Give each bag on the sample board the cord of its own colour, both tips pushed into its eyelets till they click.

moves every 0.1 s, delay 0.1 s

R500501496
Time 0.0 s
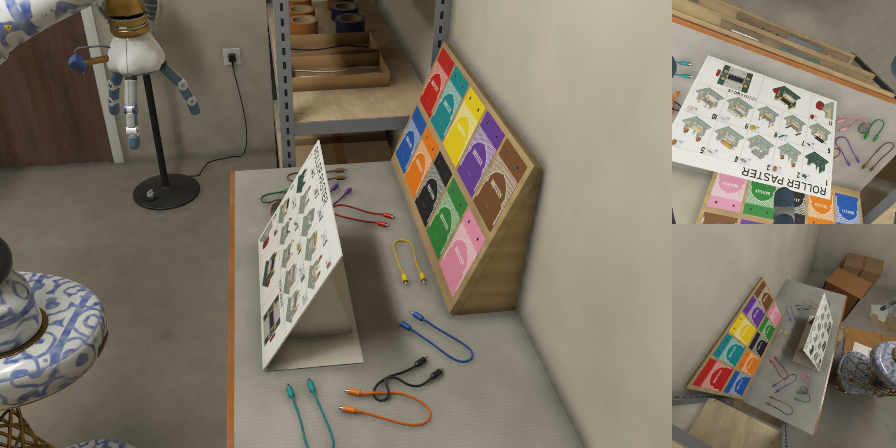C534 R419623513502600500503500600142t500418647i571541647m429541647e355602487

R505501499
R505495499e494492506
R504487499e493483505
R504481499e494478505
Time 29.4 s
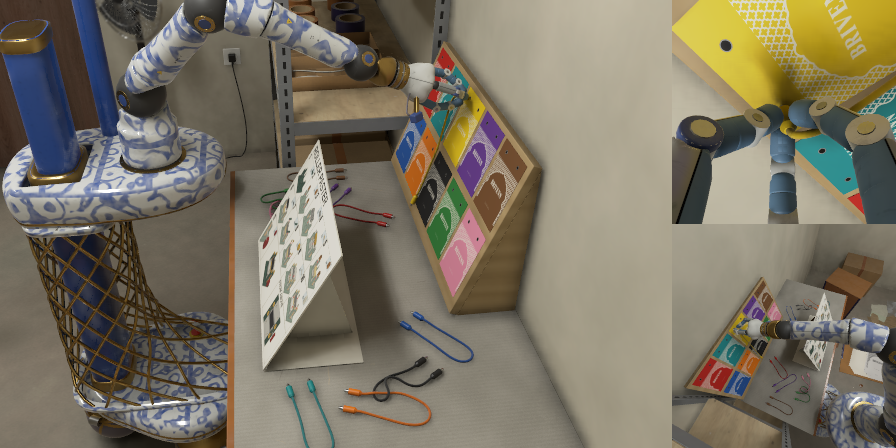C534 R569654604589539522463534587007t500491646i512505647m489505647e438598581

R504502500t500508496i486493493m515493492
R506502501i487494493m514493492
R506503501t500507496
R507503501t500506497m513494493
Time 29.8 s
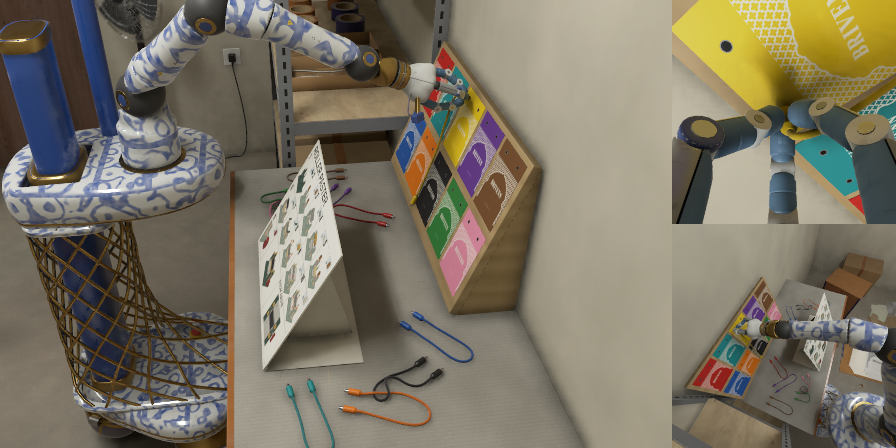C534 R570654604589539522463534587006t500492645i512505646m489505647e439599581

R507503501
Rt500507496m514493492
hold
Rt500508496i486493493m515493492
Rt500509496i485493492m516492491
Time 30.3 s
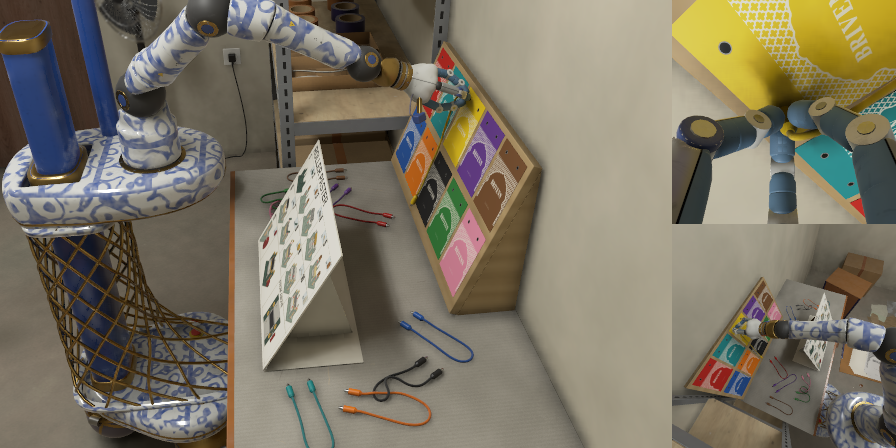C534 R571654604589539522463534587006t500492645i511505646m489505647e440599580

Rt500510495i484492491m517491490
hold
Rt500508495i485493491m516492490
R502501500t500496499i496499496m504499496
R500499499t500476502i515510501m484510500
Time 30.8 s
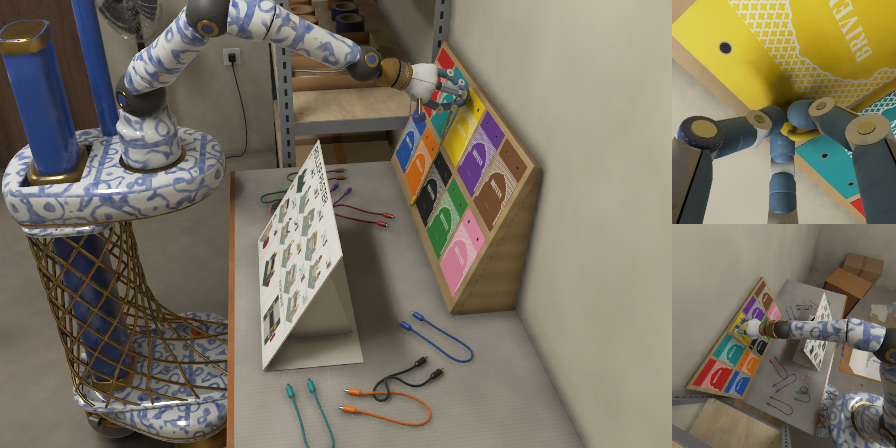C534 R571654604589539522463534587005t500492645i511505646m489505647e440599580

Rt500469502i527517501m472518500
R498499499t500469501i528518501m471518501
R496498499i518511500m482511500
R494497499
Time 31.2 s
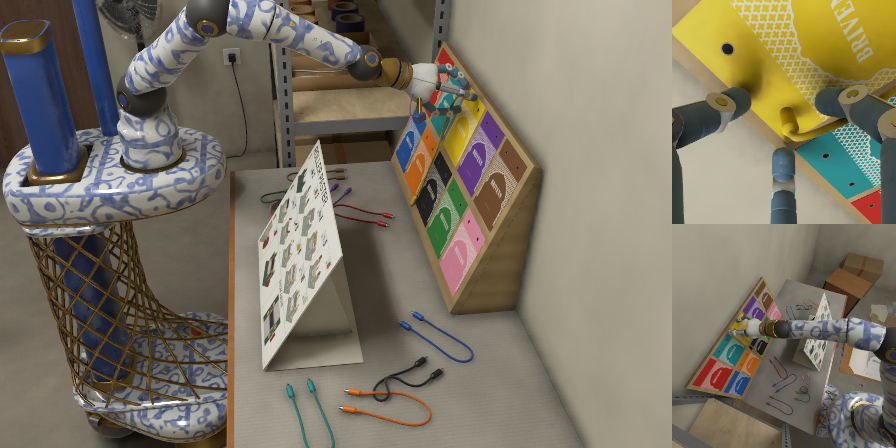C534 R570654603589539522463534587059t500462647i533519647m467519647e439599580

R486493496i502501500
R478489493501502501500
R474487493505509505500
R476489495509515509500
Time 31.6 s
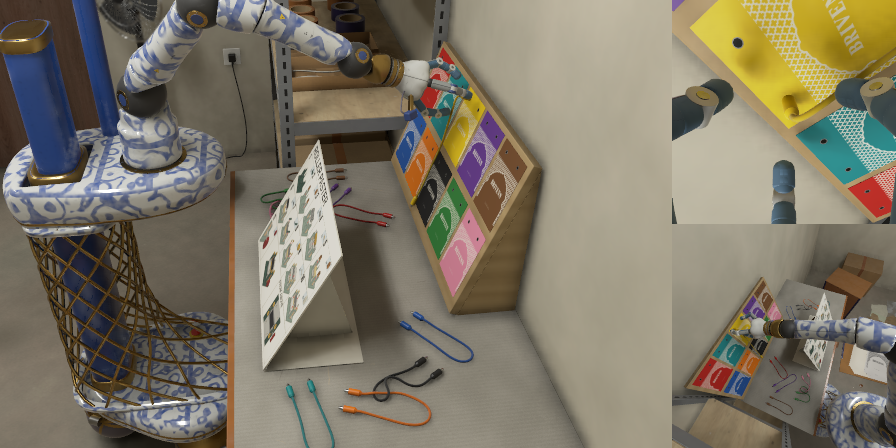C534 R564651601589539521465533587076t500454646i540523647m460523646e434594581

R480493496512519511500
R484497496514521512500
R488503499515521512500
R491509500517521511500
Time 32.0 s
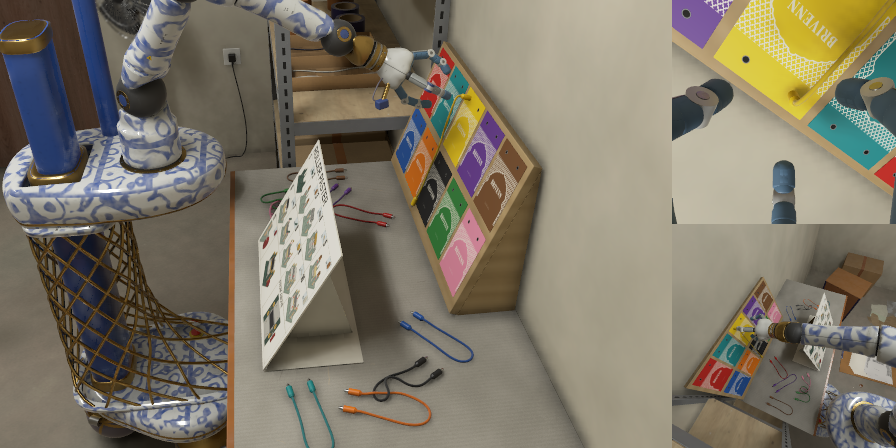C534 R555648598586550505486513598076t500454646i540523647m460523646e426585591

R494515501518521511500
R495518502519521512500
R496520502519521512500
R496521502519521511500
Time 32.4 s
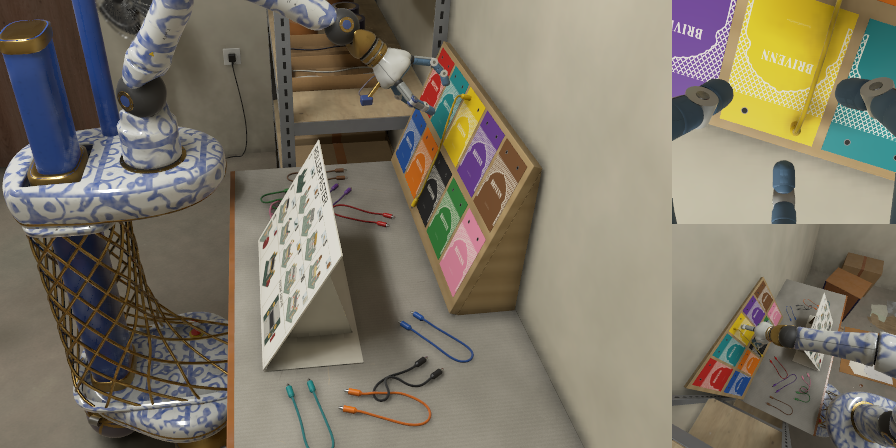C534 R552654598576565495518485597076t500454646i540523647m460523646e428584597

R497521502519521511500
R497520501519521511500
R497520501518522510500
R497521501518522511500
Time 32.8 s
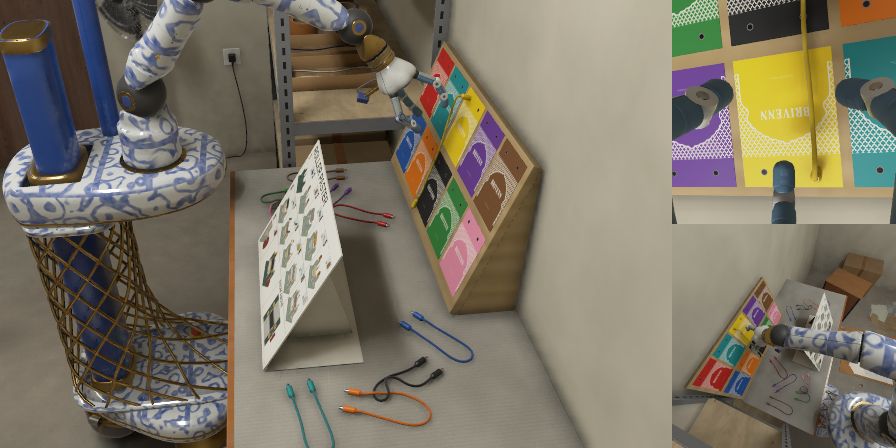C534 R550664599562578494552465578076t500454646i540523647m460523646e434588597

R497521502518522511500
R498520501517523511500
R500518501518525510500
R504516501518525509500
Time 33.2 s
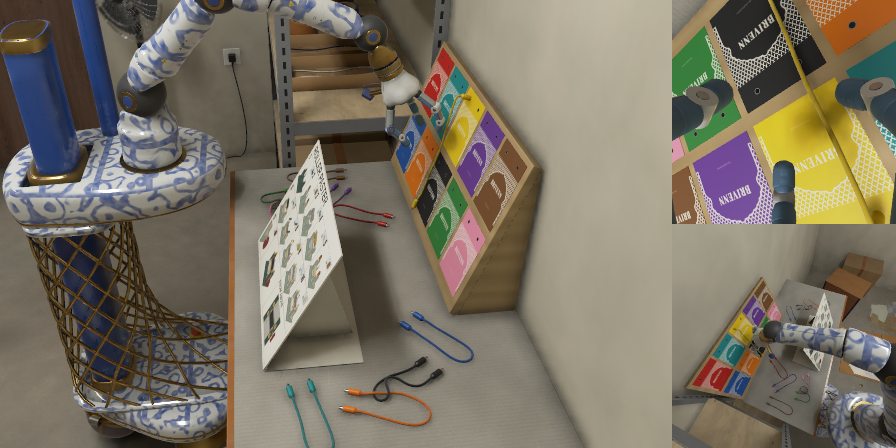C534 R548673600546589498581459543076t500454646i540523647m460523646e441594597

R508510501512517506500
R510505501506508503500
R506502500
hold
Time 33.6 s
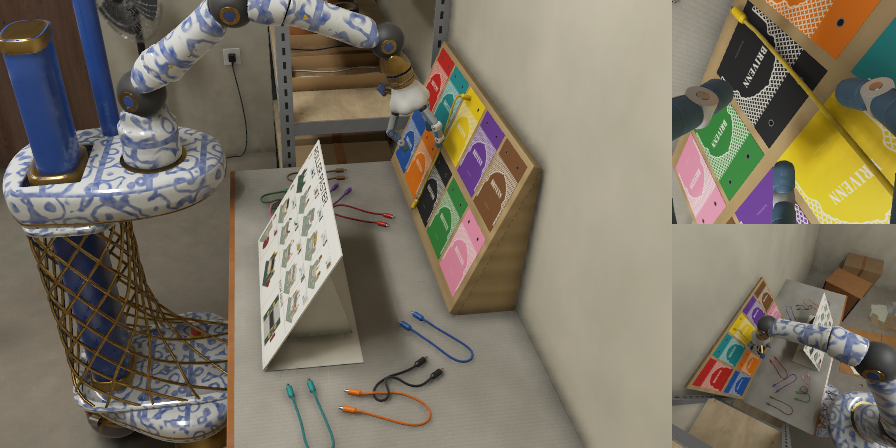C534 R551678601537593504592463512076t500454646i540523647m460523646e448601596

hold
hold
hold
hold
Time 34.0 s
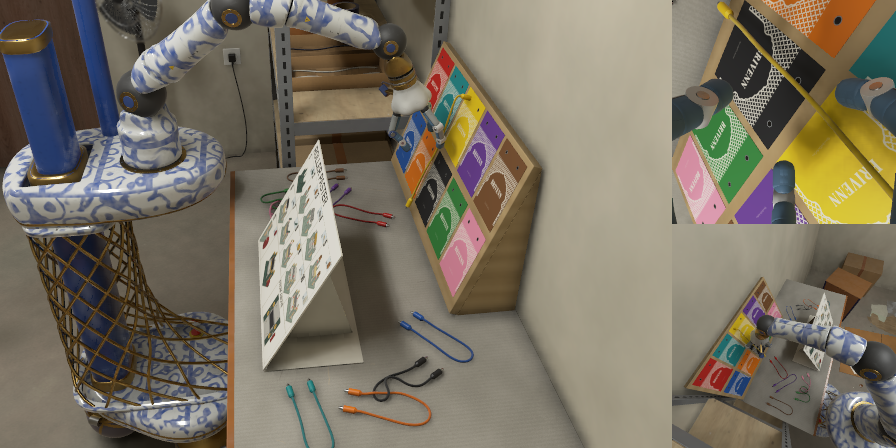C534 R551679601537593505592463512076t500454646i540523647m460523646e449601596

hold
hold
hold
R508501504t500504500i497498500m503498500
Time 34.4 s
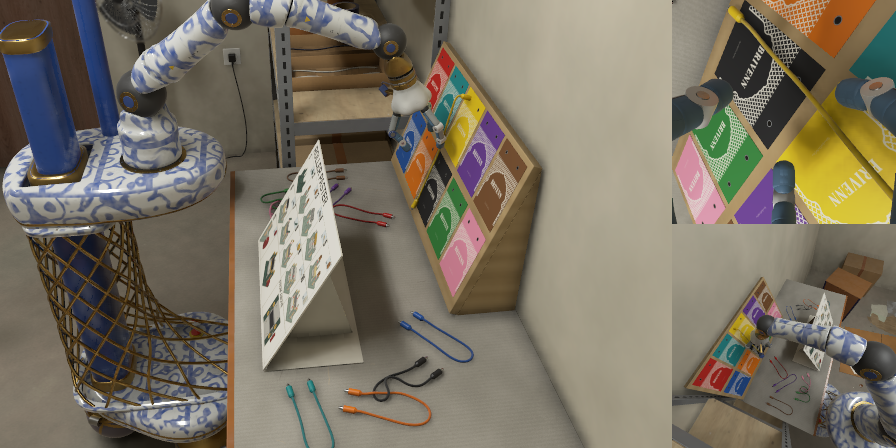C534 R551679601537593505592463512076t500454646i540523647m460523646e449601596

R516502507500500499500t500509500i492495500m508495500
R517504505t500512500i490494500m510494500
R512505502t500512500i489494500m510494500
R505510501t500511500i489494500m510494500
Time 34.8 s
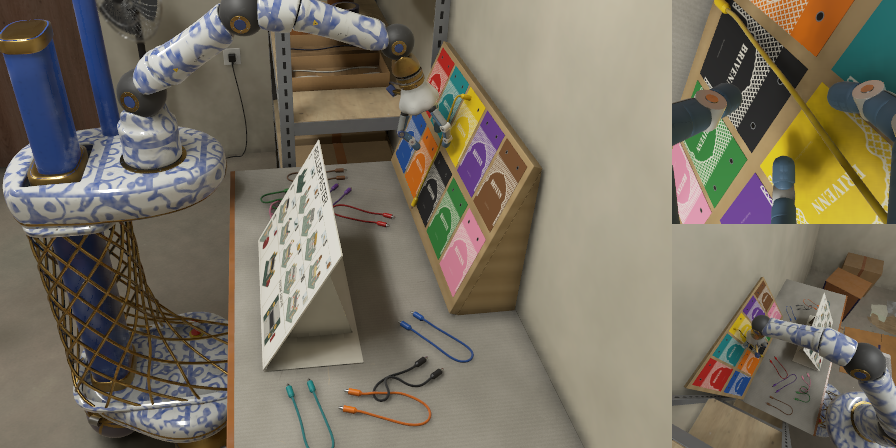C534 R556680603537593505592462512061t500462646i534519647m466520647e453606597

R500515500t500511500i489494500m510494500
R497513499t500511500i489494500m510494500
R497509499t500511500i489494500m511494500
R497509500t500505500i498499499m506497500
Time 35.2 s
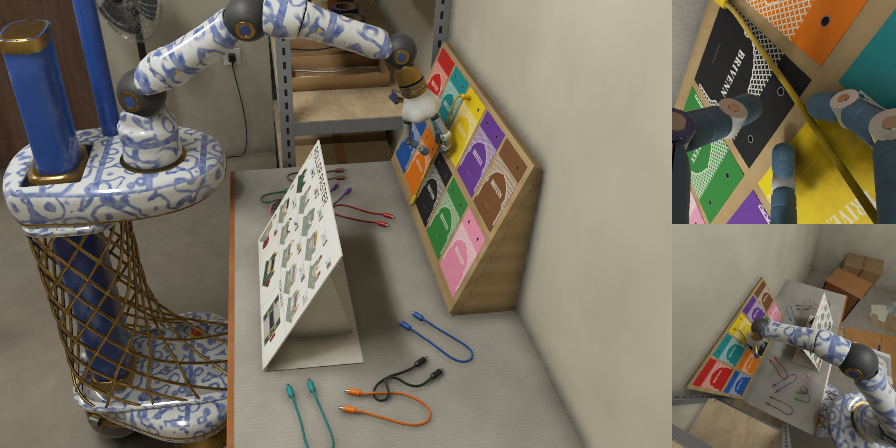C534 R557685603538593505592462512033t500476646i521512647m477513647e454608597

R497511500t500509497i488493494m512493495
R497512499t500502500i497498500m502499500
R496513499t500503499i495497499m505497498
R496515499t500514493i484490490m518490489
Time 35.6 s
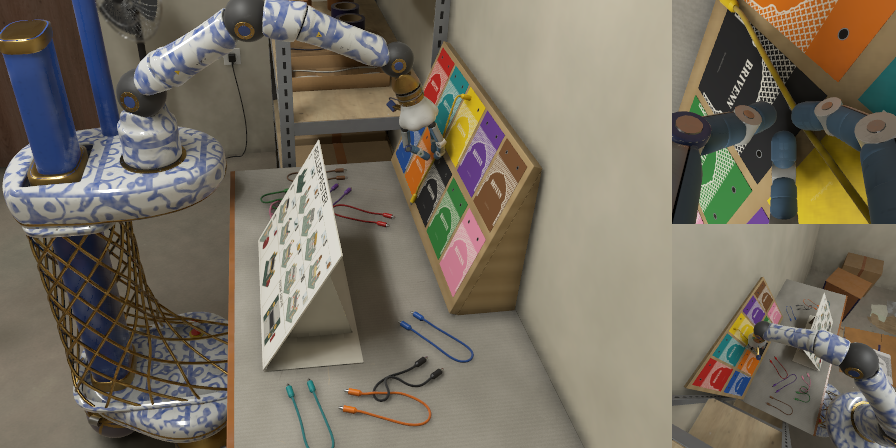C534 R556690603538592505592462512011t500486645i511507644m488507645e454608597

R496515500t500501500i499499500m501500500
R495516500t500508496i489494493m510494494
R494517500t500494504i506504505m493504505
R495517499t500495503i506504504
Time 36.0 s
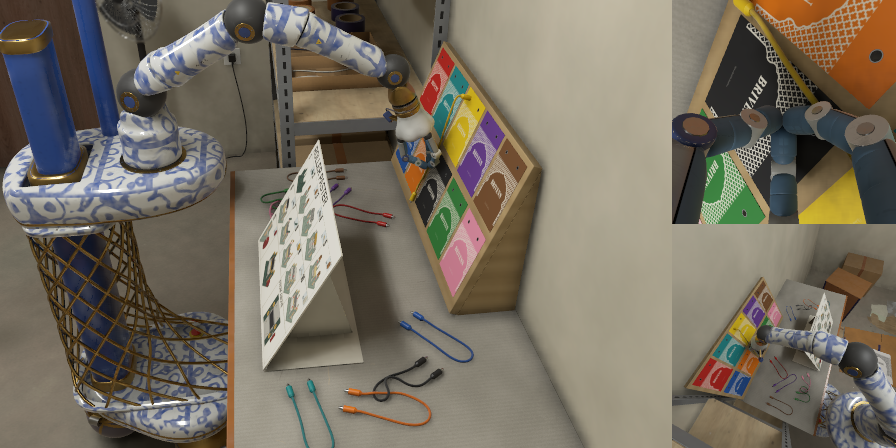C534 R554697602538592505592462512001t500490644i507503643m493504643e455609596

R495517499m494504504
R495516500
R495516500
R495517499
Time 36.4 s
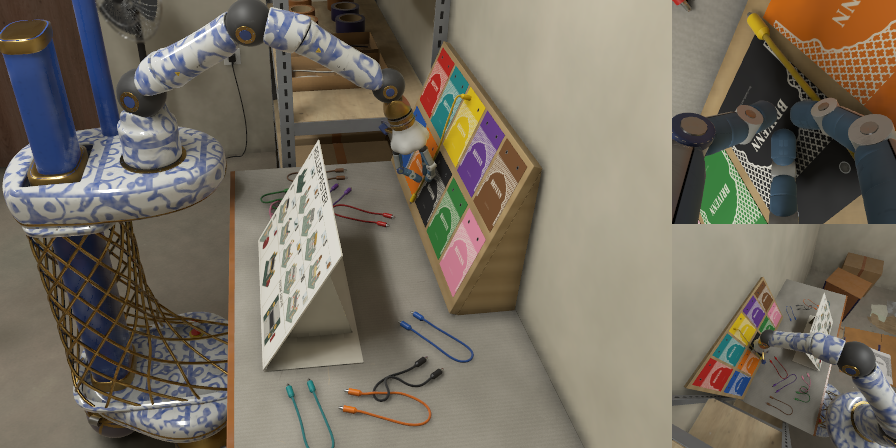C534 R552705602538592505592462512012t500486646i512507647m487507647e455610595

R495517499
R495517499
R495517500
R495516500
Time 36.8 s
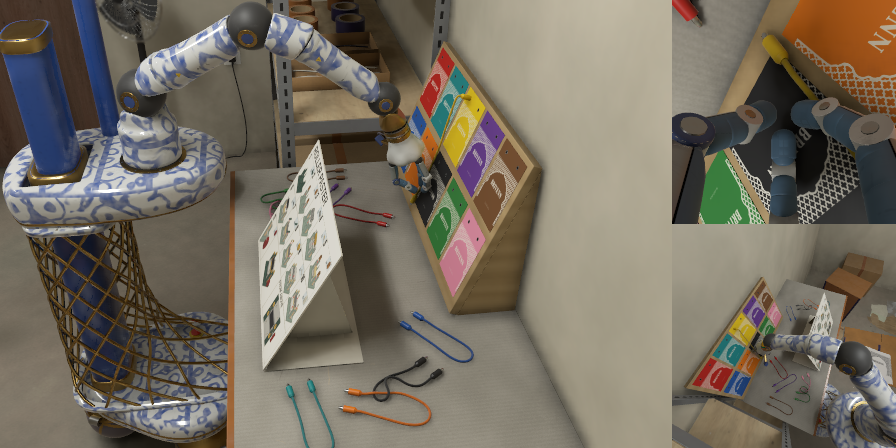C534 R550712602538592505592462512013t500486646i513507647m487507647e457612595

R495515499
R496513499
R496511499
R497509500
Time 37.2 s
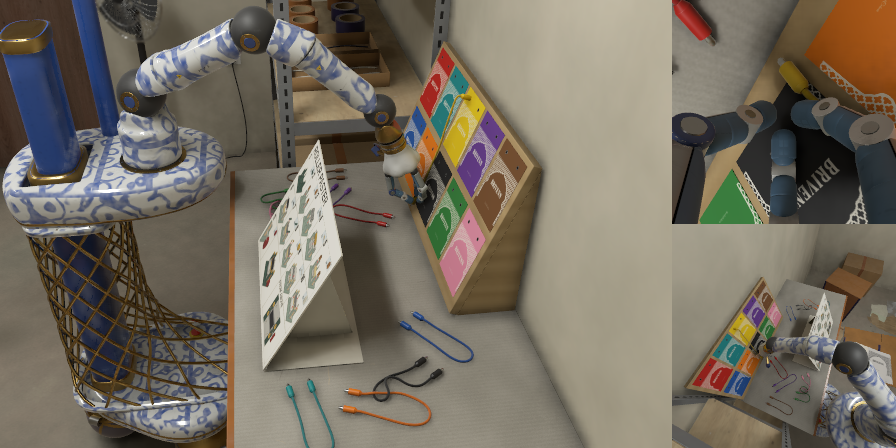C534 R548719601538592505592462512013t500486646i513507647m487507647e458614595

R497507500
hold
hold
hold
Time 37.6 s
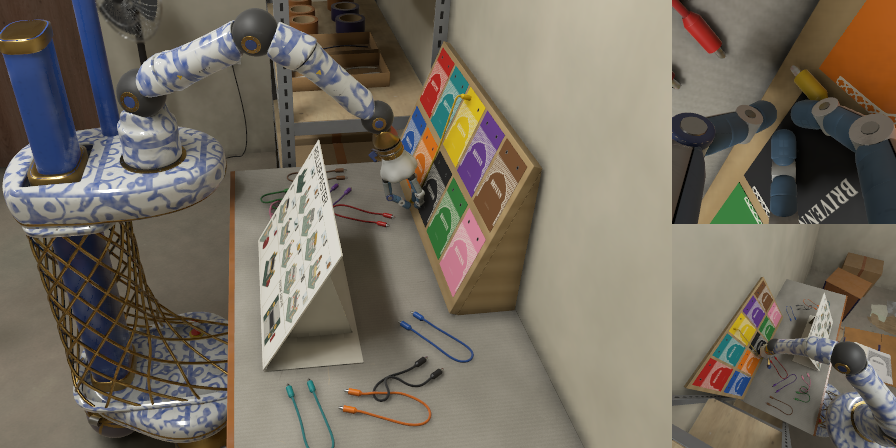C534 R546722601538592505592462512013t500486646i512507647m487507647e458615595

hold
R500500500
hold
hold
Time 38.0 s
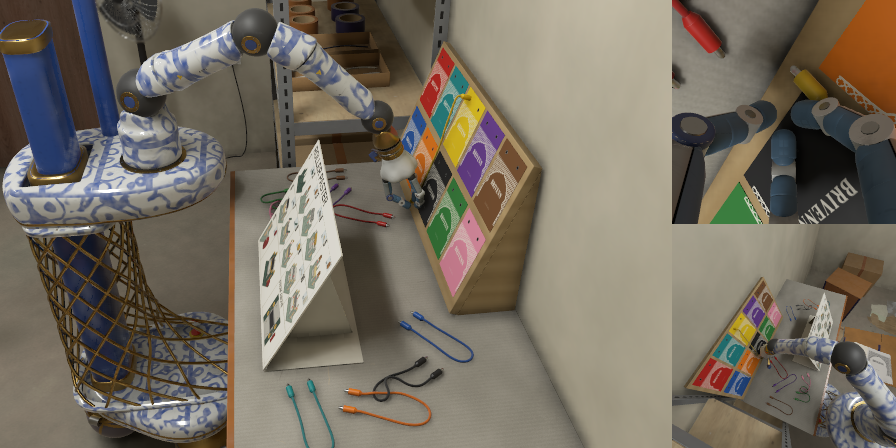C534 R547722601538592505592462512013t500486646i512507647m487507647e458615595

R497498500t500498500i502501500m499501500
R492495499t500493500i506504500m494504500
R481490497t500488500i511506500m489506500
R474485497t500484500i514508500m486508500
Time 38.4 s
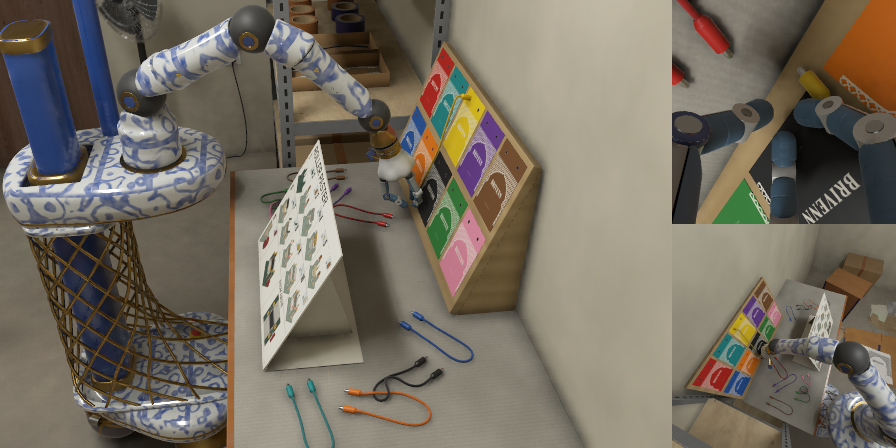C534 R544721601538592505592462512021t500481647i516509647m484509647e457613594

R478474498t500483500i516509500m484509500
R488464498t500482500i516509500m484510500
R501457500500499501500t500486500i513508500m487508500
R512453501
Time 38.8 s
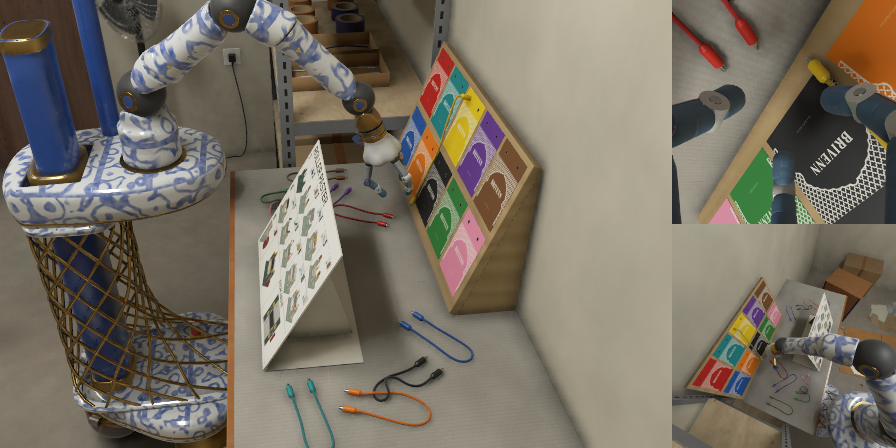C534 R536708600538592504592461512063t500460647i534519647m466520647e449602594

R517451502
R518451502i502501500m498501500
R518453503500500501500
R519457503
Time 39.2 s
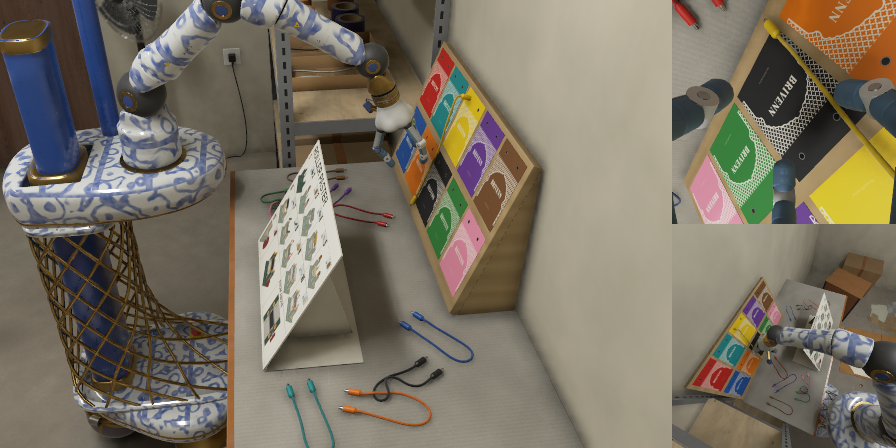C534 R543686601537593505592462512075t500454647i539523647m461523647e445597595

R519476502
R517495502
R510502501
hold
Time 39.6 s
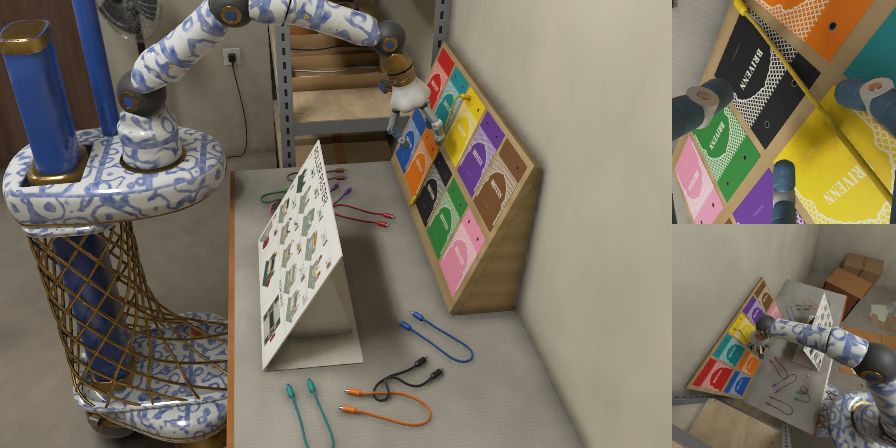C534 R551678602536593505592463513075t500454647i539523647m461523647e448600597

hold
R500500500
hold
hold
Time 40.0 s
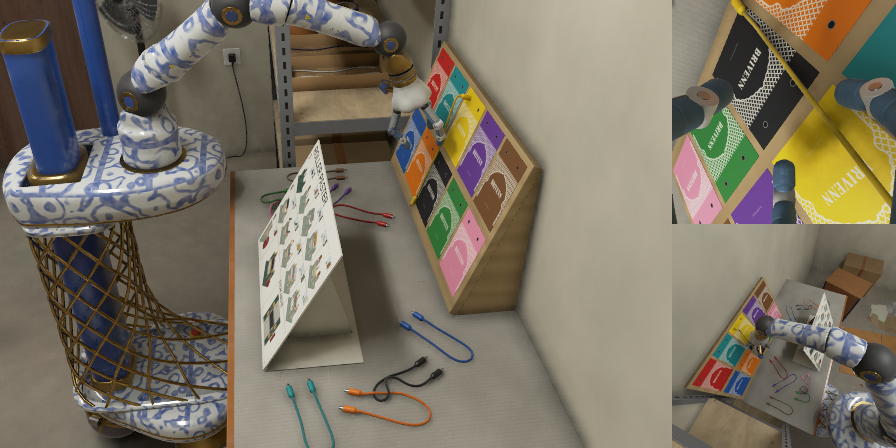C534 R551678602537593505592463512075t500454647i539523647m461523647e449601597

hold
hold
hold
hold
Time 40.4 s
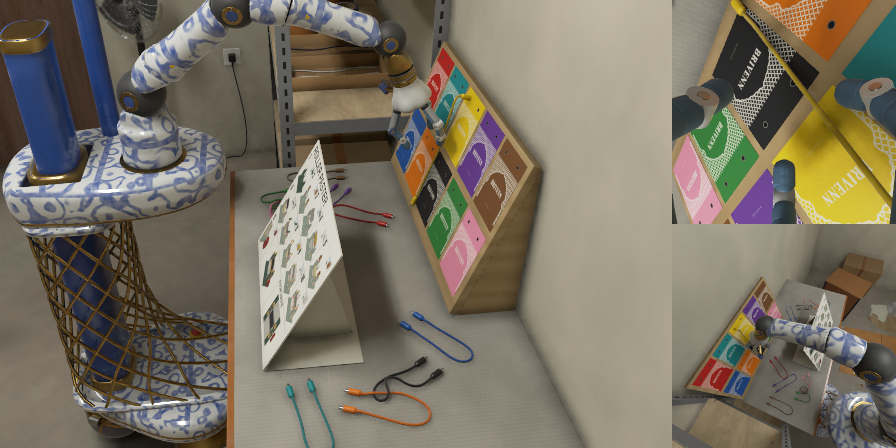C534 R551678602537593505592463512075t500454647i539523647m461523647e449601597

hold
R508503500t500506500i495497500m505497500
R516506501t500511500i490494500m510494500
R517507502t500512500i490494500m510494500
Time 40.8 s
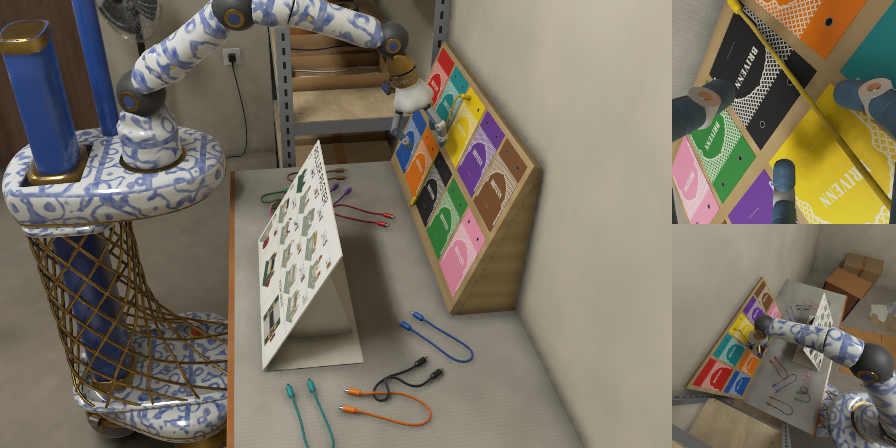C534 R553679602537593505592463512070t500457647i537522647m463522647e450602597

R513506502t500512500i489494500m511494500
R505509501t500512500i489494500m511494500
R499514500501500499500t500512500i489494500m511494500
R497513500t500512500i489493500m511493500
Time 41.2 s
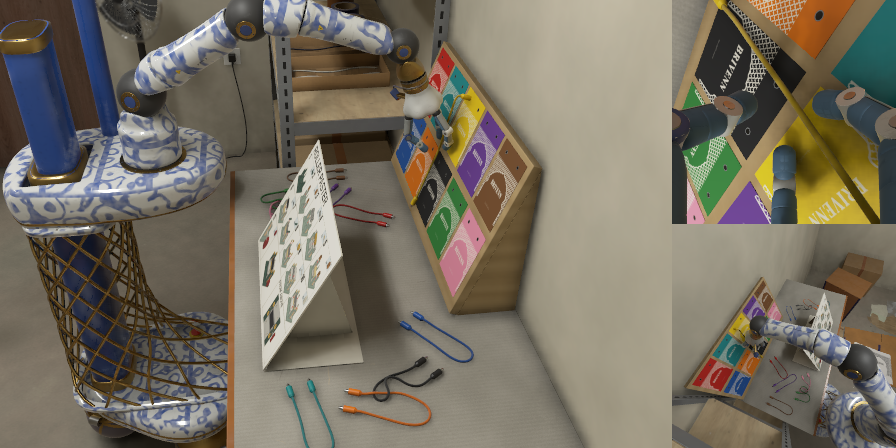C534 R558683603537593505592463512040t500473647i524514647m476514647e455608598

R497510500t500506500i494496500m506496500
R497510499t500509496i488493494m512493494
R497511499t500502500i498499500m503499500
R496512500t500505498i493496497m507496497
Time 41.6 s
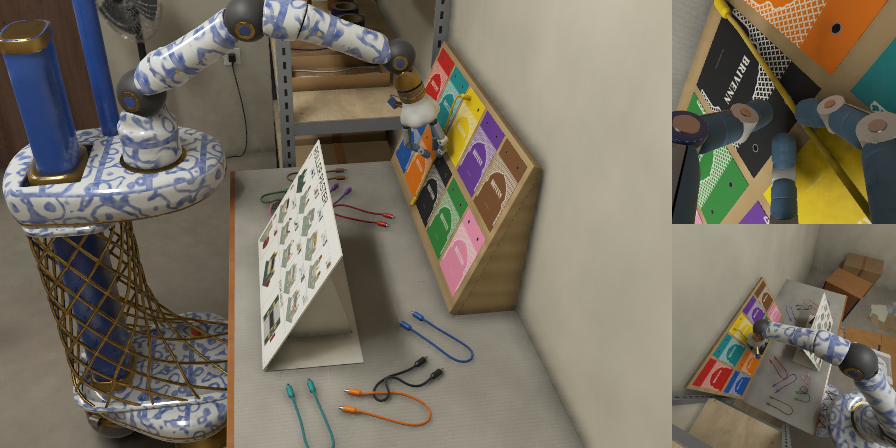C534 R556688602537593506592462512014t500484645i513507644m487507645e455608597

R497513500t500515492i481489488m519489488
R496514499t500500501i501500501m499500501
R496515499t500507497i491495495m509495495
R495516500t500494504i506504505m493504505
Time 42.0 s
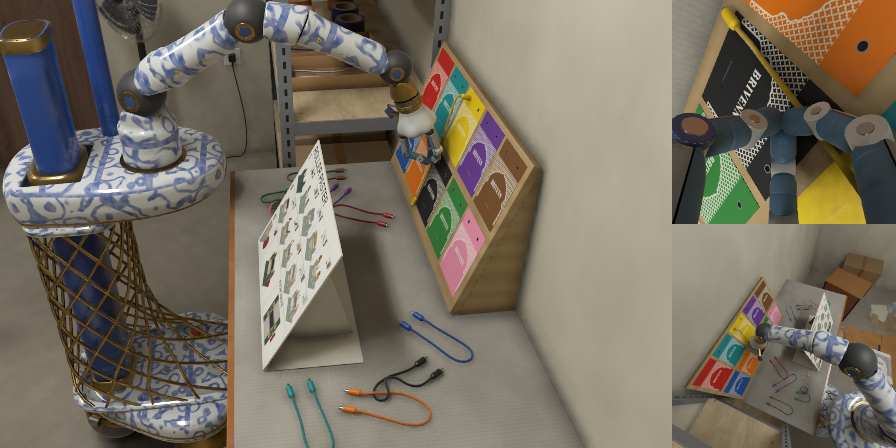C534 R555694602537593506592462512002t500489644i508504643m493504643e455608596

R495516500t500502499i496498498m504498498
R495517499t500495503i506504504m494504504
R495517499
R495517499
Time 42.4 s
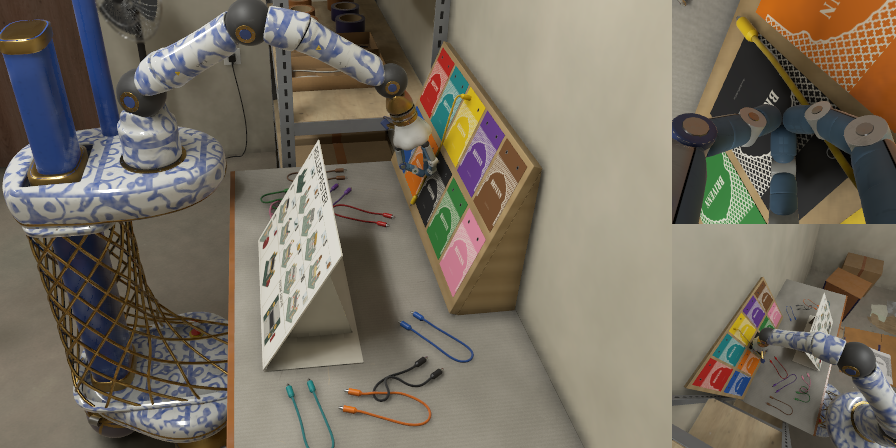C534 R553702602537593506592462512006t500488645i509505645m491505645e455609596

R494517500
R494517500
R495517500
R496516499
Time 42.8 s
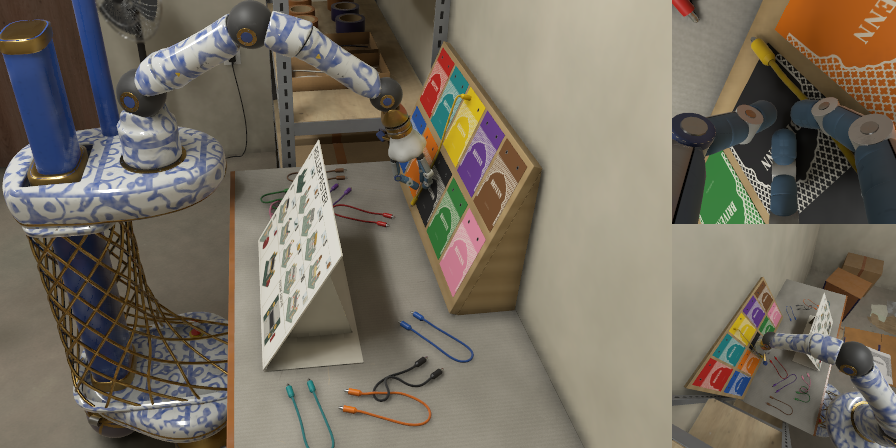C534 R550710602537593506592462512013t500486647i513507647m488507647e456611595

R495516499
R495516499
R495515500
R495514500
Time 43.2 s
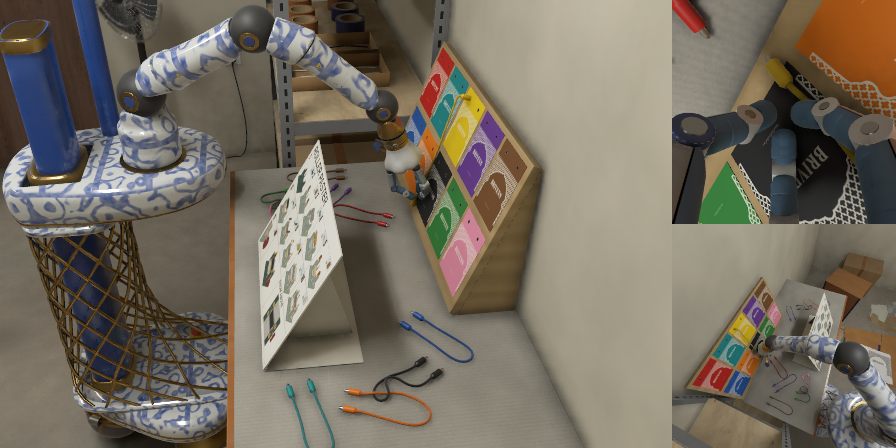C534 R548717601537593506592462512013t500486647i513507647m488507647e457613595

R496511500
R497509500
R498507500
R498504500
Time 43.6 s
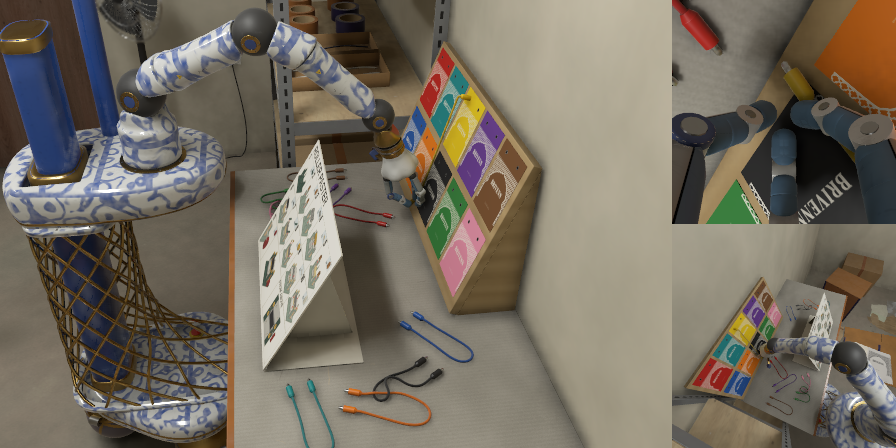C534 R547722601537593506592462512013t500486647i512507647m488507647e458614594

hold
hold
hold
hold
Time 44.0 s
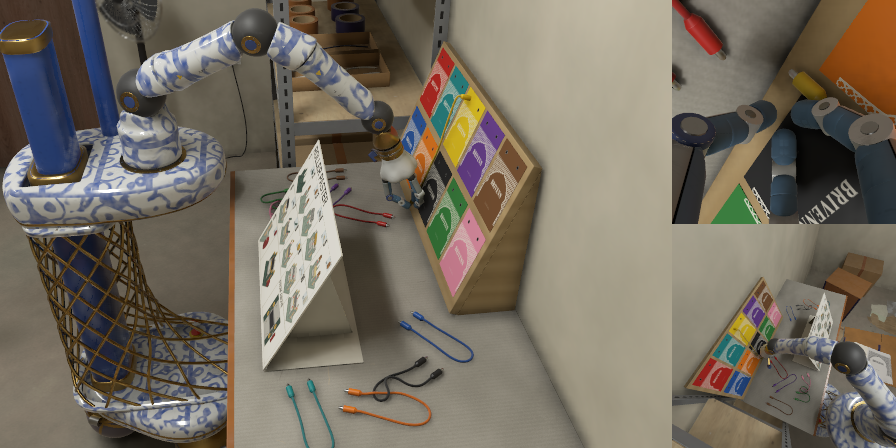C534 R546722601537593506592462512013t500486647i513507647m488507647e458615594

hold
hold
hold
hold
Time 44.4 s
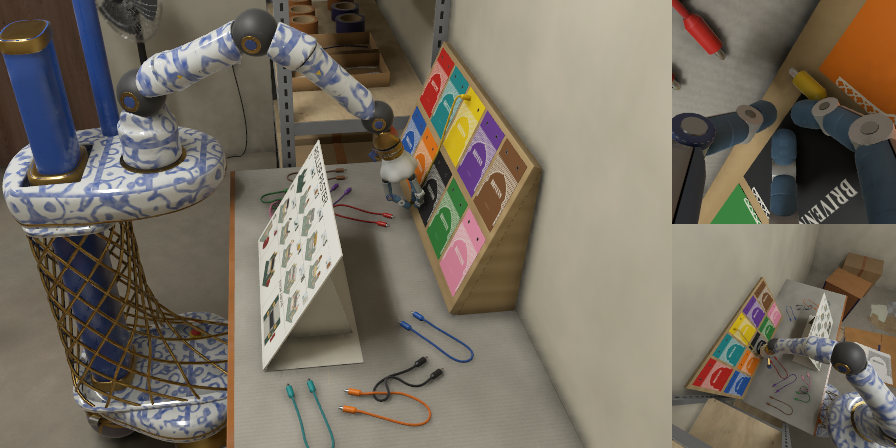C534 R546722601537593506592462512013t500486647i513507647m488507647e458615594

R497498499t500499500
R492495498t500494500i505503500m494503500
R482490498t500488500i510506500m490506500
R474485498t500484500i514508500m486508500
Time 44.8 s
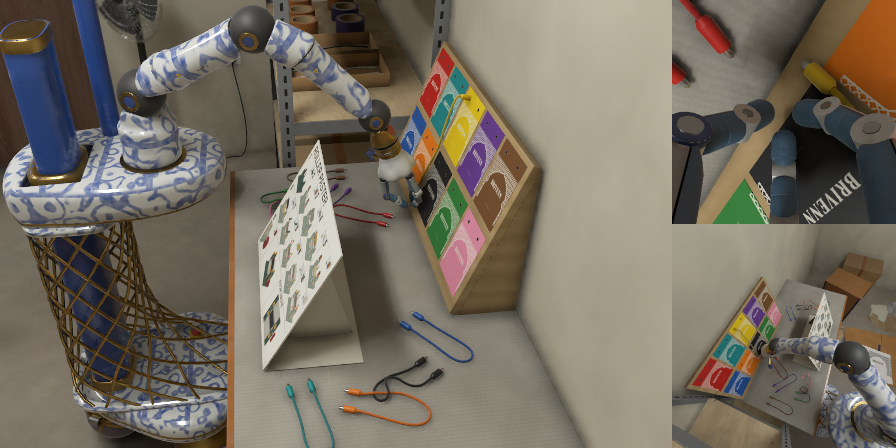C534 R544721601538592506592462512019t500482647i515508647m485508647e457613594

R478474497t500483500i516509500m484509500
R488464498t500483500i517510500m483510500e480476497
R501457500t500485500i514508500m486508500e484482499
R512453502e489488502
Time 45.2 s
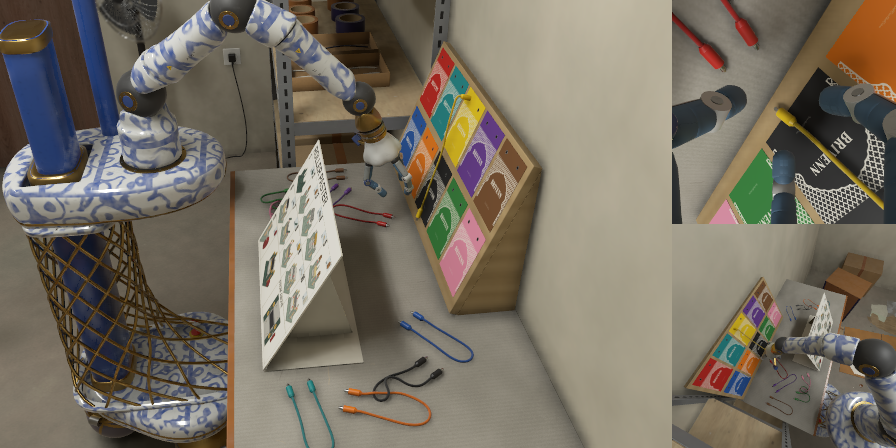C534 R536708600538592505592462512061t500461647i533519647m467519647e449602593

R517452502499500501500e494492504
R518452502
R519453502
R519457503
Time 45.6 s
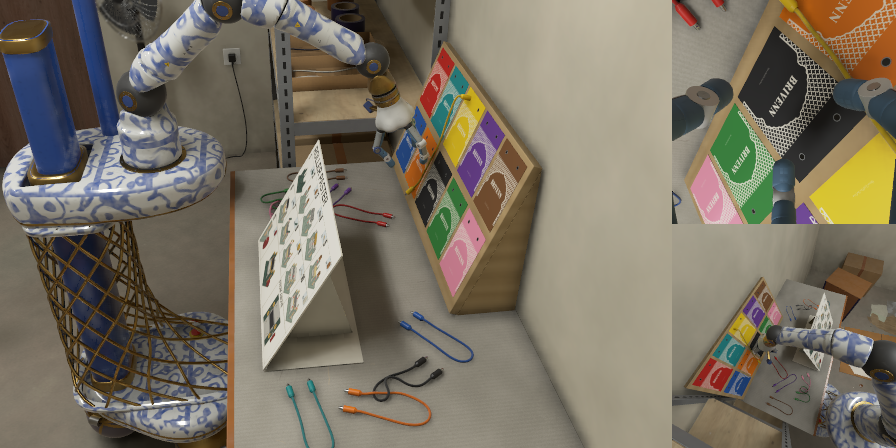C534 R543686601537593505592463512075t500454647i539522647m461522647e445597595

R518476503
R517495502
R511502500
hold
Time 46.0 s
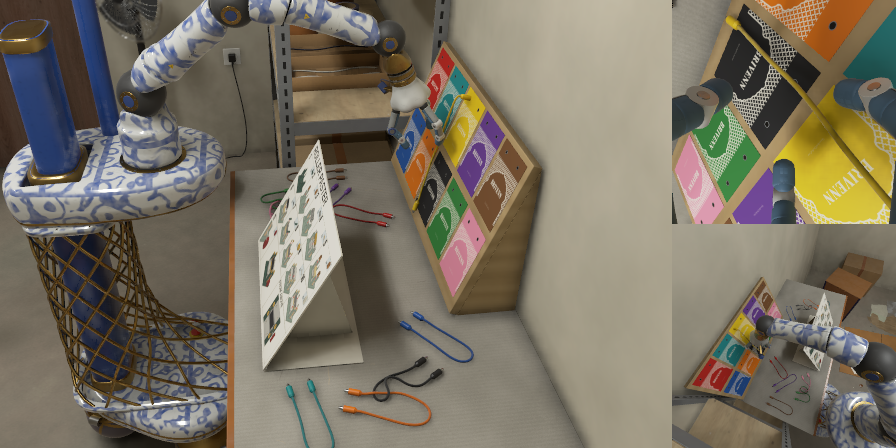C534 R551678602537593505592463512075t500454647i539523647m461523647e448600597

hold
hold
hold
hold
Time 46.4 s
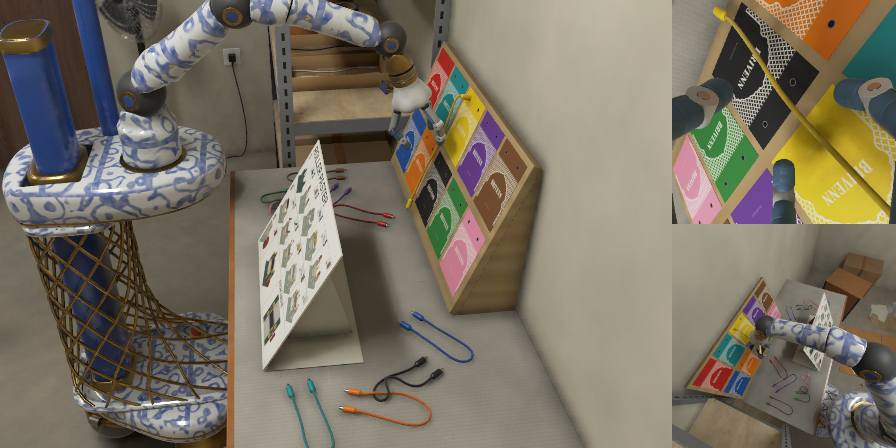C534 R551678602537593505592463512075t500454647i539523647m461523647e449601597

hold
hold
hold
R501500501t500501500i499500500m501500500
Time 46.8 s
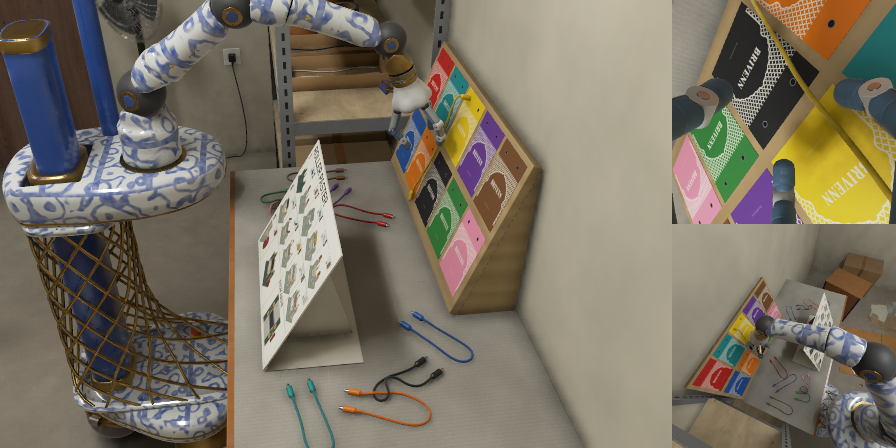C534 R551678602537593505592463512075t500454647i539523647m461523647e449601597

R508503501500501500500t500506500i494497500m506497500
R515506501t500512500i490494500m510494500
R516507502t500512500i489494500m511494500
R512506502t500512500i489494500m511494500
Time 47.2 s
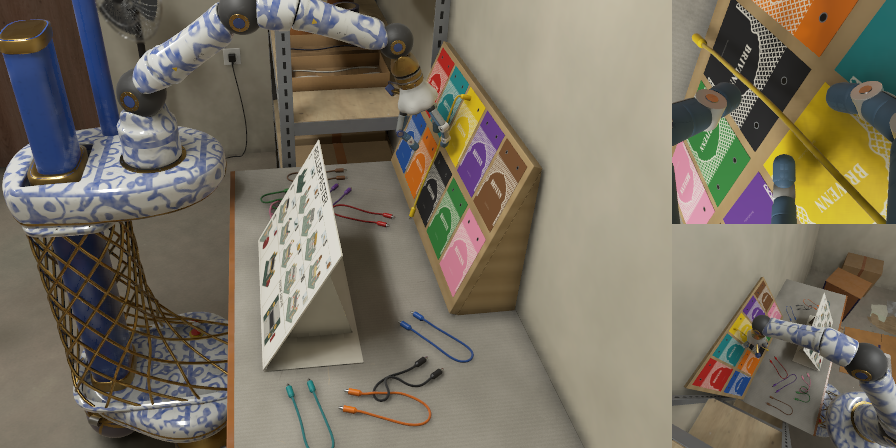C534 R556680602537593504592463512060t500462647i533519647m467519647e452604597

R505510500t500513500i489494500m511493500
R499514500t500513500i489493500m511493500
R497513500t500513500i489493500m511493500
R497510499t500505499i494496498m506497498
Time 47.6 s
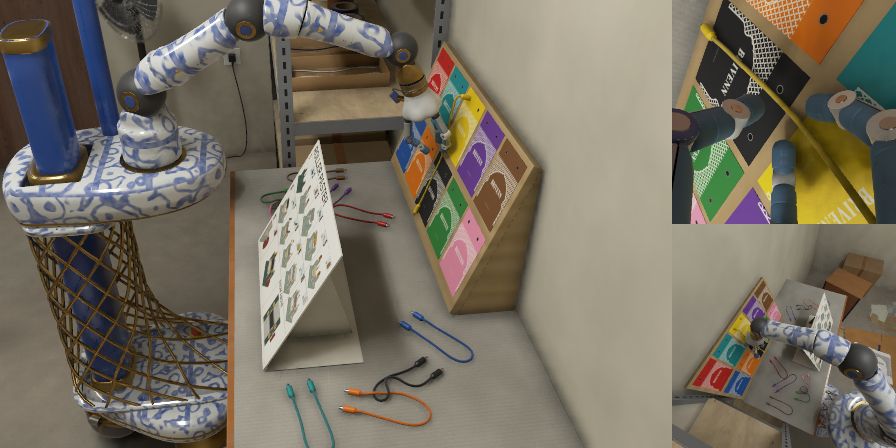C534 R557685603537593504592463512029t500478647i520512647m480511647e455608598

R497510499t500515493i481489489m520489489
R497511500t500503500i497498500m503498500
R496512500t500510496i488493494m512493494
R496513499t500518490i479488485m520488485
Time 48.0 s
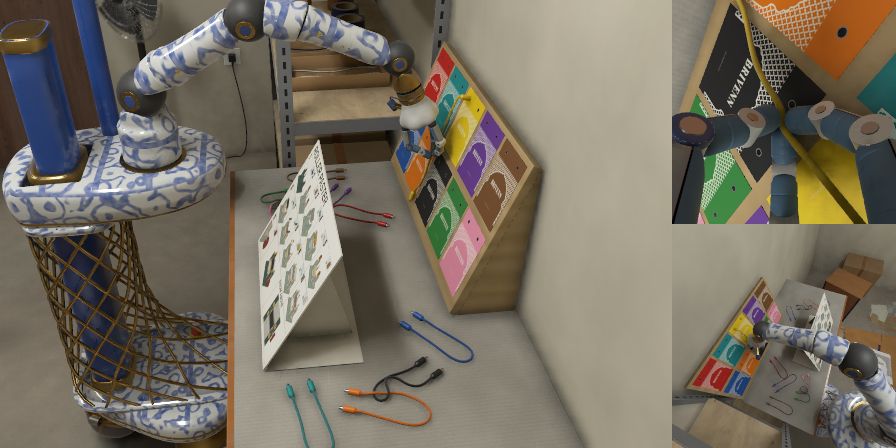C534 R556689603537593504592463512006t500488645i509506644m492505644e455608597

R496515499t500523485i472484477m527484477
R496516499t500517490i479488484m520489485
R494519499t500512493i483490489m515492490
R493522499t500506497i487492494m511494494
